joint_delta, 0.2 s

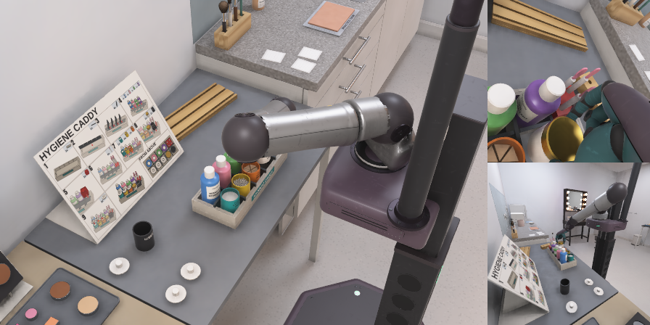R joints -52 79 -59 130 139 33 -60, 423 -91 129, 0 0 -100, 71 -71 0, 31, tips 15 15 124, 15 77 125, 7 45 63, -10 42 56, -22 42 51. Torso joints 811. Base. Camera -170 1067 1357, 35 -61 -71, -87 -49 0

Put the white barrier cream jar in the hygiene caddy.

R500513502499518512497485t501513499i501487498m500500500r500499501l500500500 B500500500
